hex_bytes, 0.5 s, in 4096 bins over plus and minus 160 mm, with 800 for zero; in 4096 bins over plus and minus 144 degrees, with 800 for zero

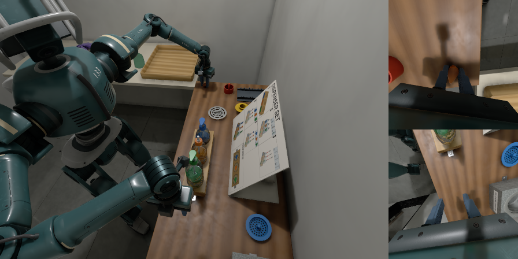R -85 572 195, 0 100 0, 98 -1 -19, 46. L 26 751 1014, 0 100 0, -86 0 51, 24. Base. Camera 1624, -4 76 65, 100 5 0

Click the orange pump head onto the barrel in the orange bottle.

8008008008008008009508247EF6E8800801815FE8800800800
